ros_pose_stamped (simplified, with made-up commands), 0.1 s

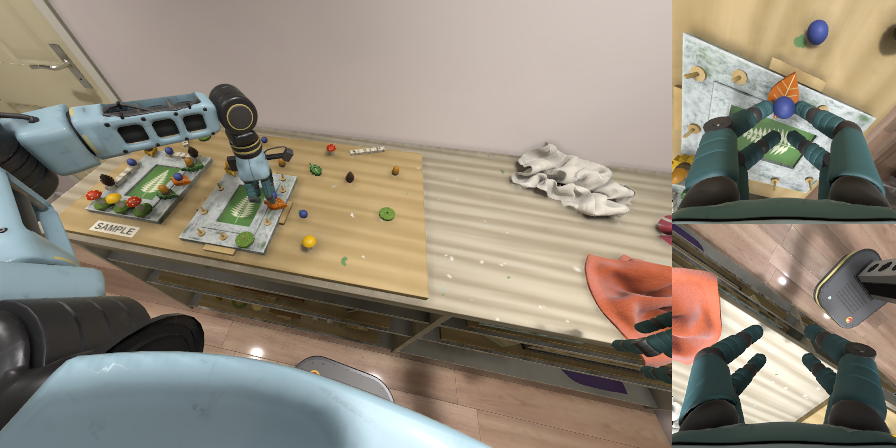R 312 -400 970, 0 0 -100, -68 74 0, 42, tips 19 -29 131, 19 29 131, -19 29 131, -19 -29 131. L 452 324 921, 0 0 -100, -87 -50 0, 19, tips 18 18 131, 19 -18 131, -19 -11 128, -19 11 128. Base. Head 18 53. Camera 123 23 1342, 57 19 -80, 31 -95 0
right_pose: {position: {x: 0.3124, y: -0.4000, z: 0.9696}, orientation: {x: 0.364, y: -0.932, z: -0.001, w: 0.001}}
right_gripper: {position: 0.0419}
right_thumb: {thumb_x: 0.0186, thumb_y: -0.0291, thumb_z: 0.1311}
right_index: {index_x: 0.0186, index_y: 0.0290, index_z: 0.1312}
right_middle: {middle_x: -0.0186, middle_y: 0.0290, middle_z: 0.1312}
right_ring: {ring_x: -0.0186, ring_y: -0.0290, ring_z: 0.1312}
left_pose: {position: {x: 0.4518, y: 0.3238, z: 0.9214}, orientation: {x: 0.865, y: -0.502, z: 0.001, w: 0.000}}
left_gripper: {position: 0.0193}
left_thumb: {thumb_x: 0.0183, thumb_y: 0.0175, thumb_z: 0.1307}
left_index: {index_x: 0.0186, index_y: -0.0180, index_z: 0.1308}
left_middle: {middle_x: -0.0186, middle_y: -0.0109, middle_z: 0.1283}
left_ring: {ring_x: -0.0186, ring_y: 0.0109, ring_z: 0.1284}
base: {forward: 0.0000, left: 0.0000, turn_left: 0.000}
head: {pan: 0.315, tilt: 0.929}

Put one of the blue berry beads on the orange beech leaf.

right_pose: {position: {x: 0.3123, y: -0.4000, z: 0.9696}, orientation: {x: 0.364, y: -0.932, z: -0.001, w: 0.001}}
right_gripper: {position: 0.0424}
right_thumb: {thumb_x: 0.0186, thumb_y: -0.0297, thumb_z: 0.1312}
right_index: {index_x: 0.0186, index_y: 0.0293, index_z: 0.1314}
right_middle: {middle_x: -0.0186, middle_y: 0.0293, middle_z: 0.1314}
right_ring: {ring_x: -0.0186, ring_y: -0.0293, ring_z: 0.1314}
left_pose: {position: {x: 0.4518, y: 0.3233, z: 0.9139}, orientation: {x: 0.865, y: -0.502, z: 0.001, w: 0.000}}
left_gripper: {position: 0.0043}
left_thumb: {thumb_x: 0.0183, thumb_y: 0.0128, thumb_z: 0.1294}
left_index: {index_x: 0.0186, index_y: -0.0101, index_z: 0.1286}
left_middle: {middle_x: -0.0186, middle_y: -0.0111, middle_z: 0.1283}
left_ring: {ring_x: -0.0186, ring_y: 0.0112, ring_z: 0.1286}
